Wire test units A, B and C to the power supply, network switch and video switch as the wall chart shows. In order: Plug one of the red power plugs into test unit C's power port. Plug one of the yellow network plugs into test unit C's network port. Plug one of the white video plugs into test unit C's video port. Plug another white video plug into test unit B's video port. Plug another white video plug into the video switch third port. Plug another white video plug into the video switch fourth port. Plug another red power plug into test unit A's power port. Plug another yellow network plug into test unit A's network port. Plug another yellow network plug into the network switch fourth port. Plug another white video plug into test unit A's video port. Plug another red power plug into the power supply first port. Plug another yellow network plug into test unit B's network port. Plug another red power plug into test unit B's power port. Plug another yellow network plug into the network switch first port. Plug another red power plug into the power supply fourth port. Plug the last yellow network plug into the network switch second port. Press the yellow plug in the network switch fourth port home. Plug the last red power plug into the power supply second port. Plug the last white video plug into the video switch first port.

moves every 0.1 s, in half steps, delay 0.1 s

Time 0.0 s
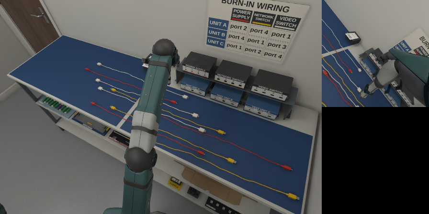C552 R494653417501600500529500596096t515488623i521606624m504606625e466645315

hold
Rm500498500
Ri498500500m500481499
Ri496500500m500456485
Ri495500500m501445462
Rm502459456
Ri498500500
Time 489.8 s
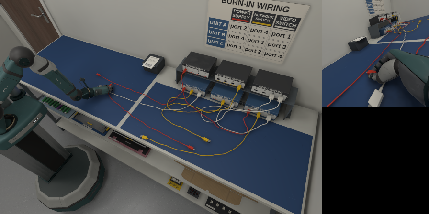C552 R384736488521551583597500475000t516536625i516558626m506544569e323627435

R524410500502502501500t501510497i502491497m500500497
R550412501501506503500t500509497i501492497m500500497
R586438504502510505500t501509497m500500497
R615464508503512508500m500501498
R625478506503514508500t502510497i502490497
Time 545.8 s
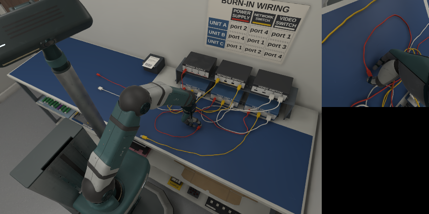C552 R522732397565576489430564532017t515525624i515570625m507543572e464616348

R512426492508528497500i500497500m500500502
R529440485515550496500
R541470477523572497500
R549488474528582497500
R552492473531584499500i500499500
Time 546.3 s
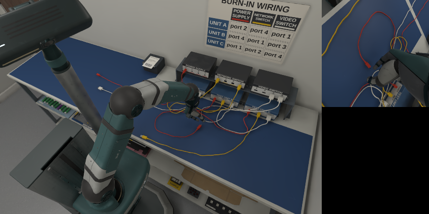C552 R527717394560576475449560561017t515525624i515569625m507543574e461609341

R553492471534584498500
R552492469536584499500
R551492466539582500500
R551492464541580501500
R550492461543580502500
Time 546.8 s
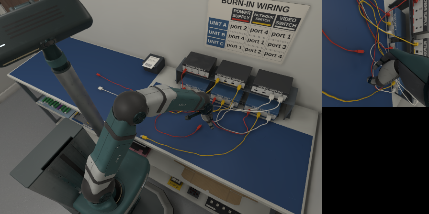C552 R540715386534587464514533593016t515525624i515569625m507543574e464608334

R548492458545578503500
R547492455548576502500
R546492453550574501500
R545494450552572502500
R544494447555572501500
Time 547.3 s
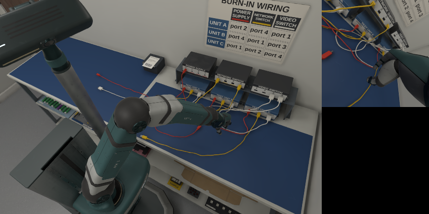C552 R553713375511599494581495559016t515525624i515569625m507543574e467606325

R543496445559570500500
R542498442562568499500
R540500441563564498500
R538500440565560497500
R535502441570558497500
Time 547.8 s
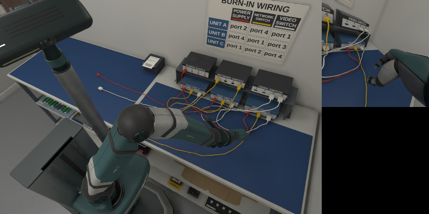C552 R564712363519591537598481497016t515525624i515568625m507543574e470606320

R537502442572556496500
R535504448565546497500
R526504457554534496500
R516502470535522496500
R507502485514508498500
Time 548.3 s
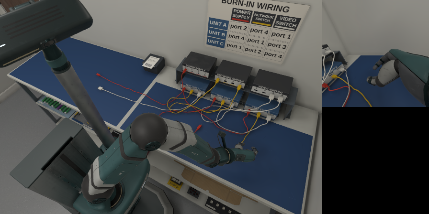C552 R574711350548554570583499444016t515525624i515568625m507543574e479612317

R502500495503502499500
hold
hold
B497500500
B489500500
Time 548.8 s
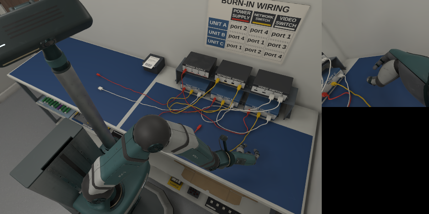C552 R575711349549551570582500442016t515525624i515568625m507543574e479613317

B479500500
B468500500
B459500500
B451500500
B444500500
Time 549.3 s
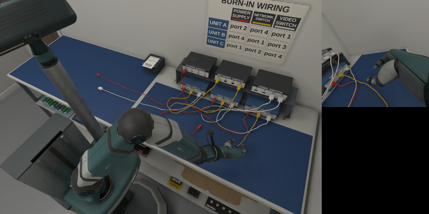C552 R561712357549551570582500442016t515525624i515568625m507543574e467613323

B439500500
B436500499
B434500499
B434500500
B436500500
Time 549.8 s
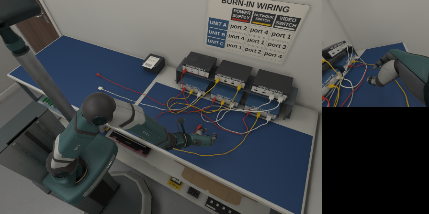C552 R531711374550551570582500442016t515525624i515568625m507543574e438613340

B440500500
B445500500
B452500500
B461500499
B470500499
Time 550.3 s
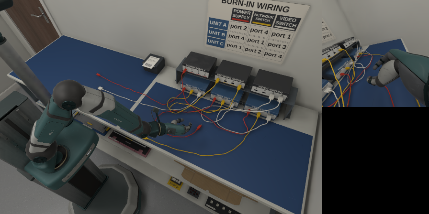C552 R503711390550551570582500442016t515525624i515568625m507543574e407613358

B481500500
R502500501 B491500500
hold
hold
hold
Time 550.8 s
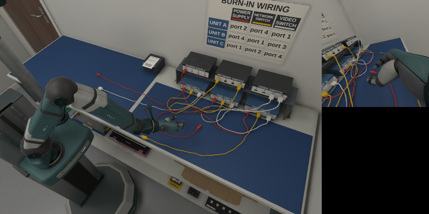C552 R499711393550551570582500442016t515525624i515568625m507543574e403613360

hold
R516520490500502500500
R534544478500504500500
R550562472500506500500
R556568468500508500500
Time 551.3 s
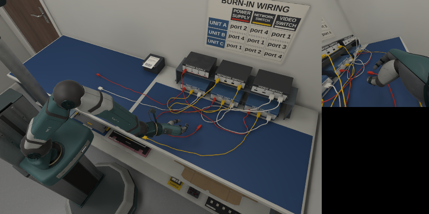C552 R506720389552551568580500440016t515525624i515568625m507543574e410620360

R547560469500506500500
R536544475500506500500
R518524484
R506508492
hold
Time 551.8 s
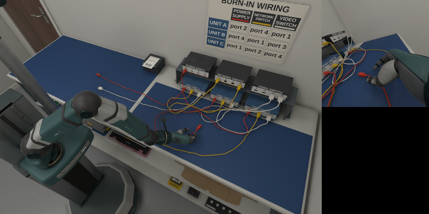C552 R514730385554551567578500437016t515525624i515568625m507543574e418630359

hold
R520504518500498500500
R542510539500494500500
R546518543500494500500
R540520538500496500500
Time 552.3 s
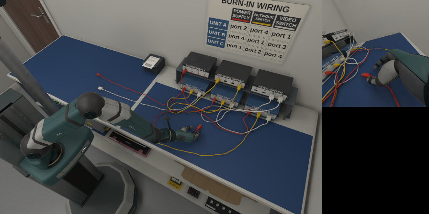C552 R521732391552552568579500439016t515525624i515568625m507543574e420635362

R525522527500496500500
R512524512
R503514503
R500504500
Rt499501500
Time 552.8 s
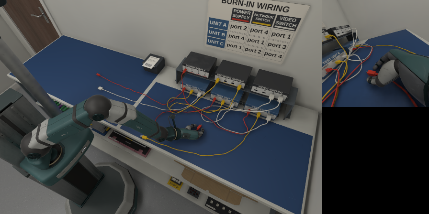C552 R524736395551552569580500441016t516525624i515569625m507543574e423641363

hold
Rt499505500i500495500
hold
Rt499505500i500494500
Rt499505500i500494500
Rt499505500i500493500
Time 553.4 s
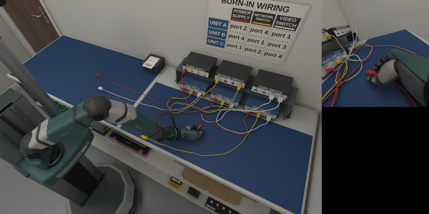C552 R524736395551551569580500440009t516529625i515564626m507543574e423641363

Rt499505500i500492500
Rt499506499i501492499
Rt499506500i501491499
Rt500502499i501495498
Rt500508497i502489496m500500499
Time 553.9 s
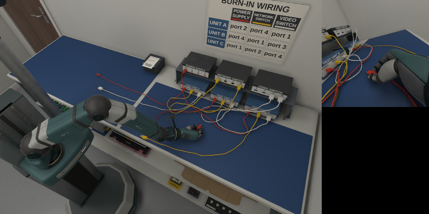C552 R524736395551551569580500440002t516534625i516558627m507543574e423641363

Rt501514495i503483494m500500497
Rt500519493i503481492
Ri503482493m500500497
Rt501518494m500500497
R500498500m500500497
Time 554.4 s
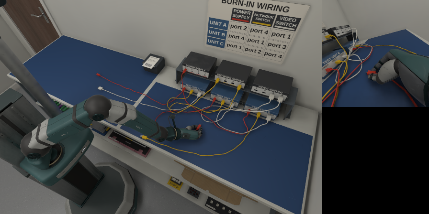C552 R524736395551551569580500440001t516534624i516556626m507543571e423641364

R500482500m500500497
R500464500t500515495i502485494m500500497
R501456498t500510497i501490497m500500497
R501460498t501509497i501492497m500500497
R500478500i501491497m500500497
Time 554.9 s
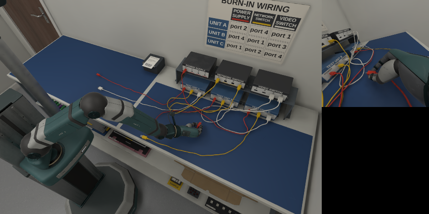C552 R524729395551552569580500440001t515534624i516557626m507544566e421636363

Rm500501498
Rt501509498m500501498
hold
R499494502
R499466506
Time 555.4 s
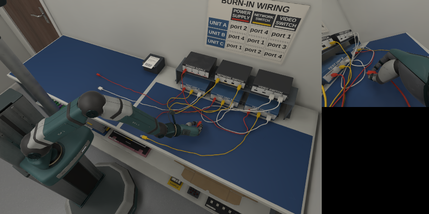C552 R524727395551552569580500440002t515534625i516557626m507545563e420634363

R502438519501498503500
R509430557504494506500
R517436598508490510500
R520444617509490513500t502510497i502490497
R520446621509490515500t502512496i502488496
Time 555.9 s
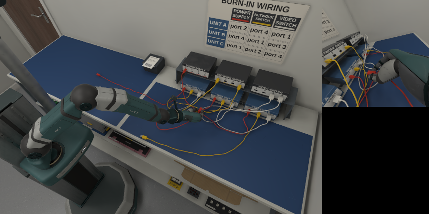C552 R527710414543551574583509446002t515534625i516557626m507545563e414628368

R519448623509490515500t502513495i502486495
R520450621509492515500t502515495i503484494
R519458612508492512500t502516495i503483494
R519468599505494509500t502517494i503481493
R519488574504494506500
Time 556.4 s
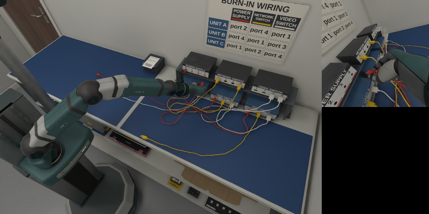C552 R532699443531551580585522452001t516535624i516557626m507545563e415634378

R520506548
R513508524
hold
Rt502512496i503487495
Rt501508498i501491497
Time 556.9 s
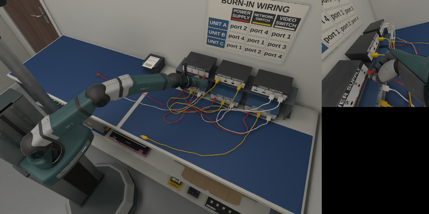C552 R535699452529551581586525454001t516535624i516557626m507545563e418645383

hold
R502498501499498497500
R504498502497498497500
R503500503498498499500
R501500503
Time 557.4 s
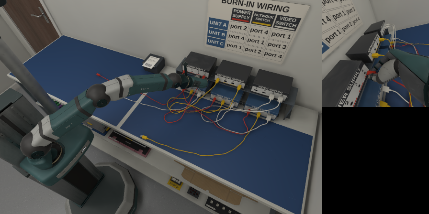C552 R536699453528551581586523455002t516534624i516557626m507545563e418646383

R501498503
R503498503
R502500505
R502502505
hold
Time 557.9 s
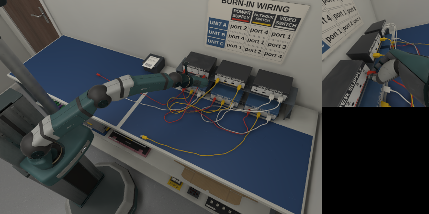C552 R536699454528551581586523455002t516534624i516557626m507545563e419648384

Rt502510497i502490497
Rt502512496i502488496
Rt502513496i502486495
Rt502514495i502484494
Rt503519493i504480492
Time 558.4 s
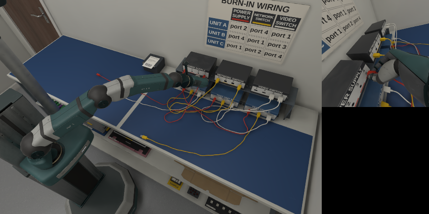C552 R536699454528551581586523455002t516535624i516557626m507545563e419648384

R500500504t504527489i506472487
R501500507t504528488i505471486
R500500511500498500500i503470484
R499500513t505527488i505470485
R498502514
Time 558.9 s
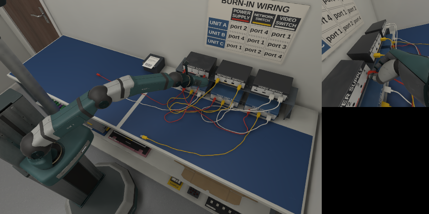C552 R537699454528551581587523456000t515536624i516557626m507545563e419649384

R498502514500498500500
R499502517
R500504520
R499504522
R498502523
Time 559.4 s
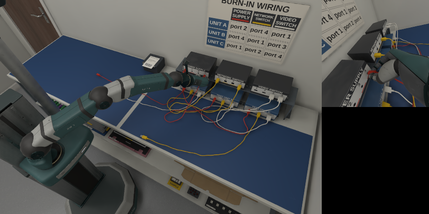C552 R537699455528551581587523456000t515536624i516558626m507545563e419650384

R497502525500496500500t503526489i505469485
R497504525
R499504522501498498500
R499504517
R500502515
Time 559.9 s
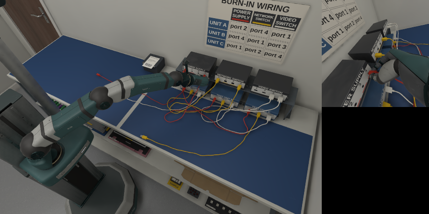C552 R537699455528551581587523456000t513537623i516558626m507545563e419650385

hold
R500504515500498500500
hold
R497502516t506527488i506468484
R494502517i506467483
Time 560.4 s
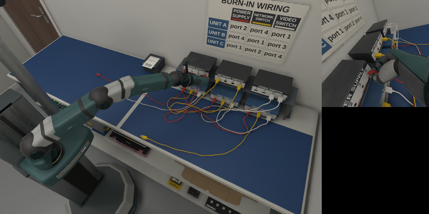C552 R537699455528551581587523456000t513537623i516558626m507545563e419651385

R491504520
hold
R495504520
R497504521
R498504523
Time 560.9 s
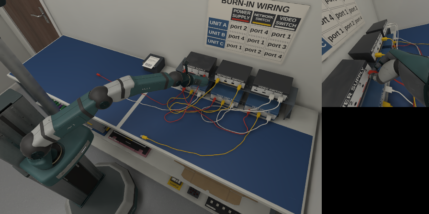C552 R537699455528551581587523456000t513537623i516558626m507545563e419650385

R496504524
R494504524
R494504524
R491504524
R495502522
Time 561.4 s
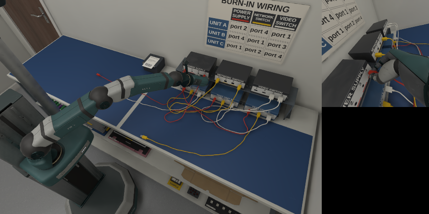C552 R536699456527551582587523456000t513537623i516558626m507545563e419650385

R497502516
R497502516
hold
hold
hold
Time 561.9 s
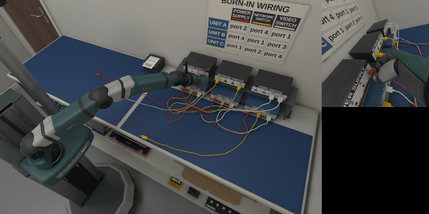C552 R537699456527551582587523456000t514537624i516558626m507545563e419650385

R496500509t502515495i503482494
R498500504500500500500t500501500i500499500
Rt500498500i500502500
R498500505t500496500i499504500
R497500501501502503500t500494500i499506499m500500502
R496502494504504506500t501495500i500504498m500497504
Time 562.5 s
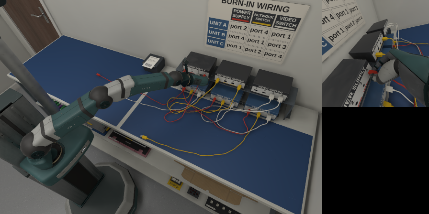C552 R536699456527551582587523456005t514533624i515562627m507545563e419650385

R493502486507508510500t501498500i500502498m500499507
R491502481506508511500i500499499m500500504
R489504480505508509500i500499500m500500503
R489504482504506506500i500498501m499500502
hold
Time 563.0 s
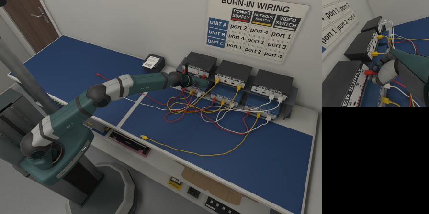C552 R535700453529549582582532452009t515530624i515565625m507543569e418646383

R496500498i500499500m500500502
Rm500500502
Rm500500502
Rt500503500i500495500m500501503
R498498499
Rt500503500i500495500
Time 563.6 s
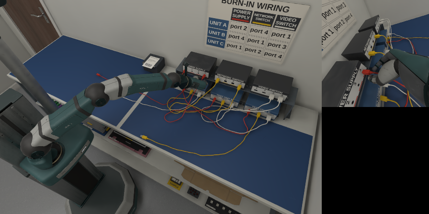C552 R534700451529549582581533452007t515531624i515563625m506543573e417644383

R498496499t500503501i501494500
Rt500503500i501495500
R500500500t500504500i501494500
R501500503t500505500i500500499
R501500507i500501499
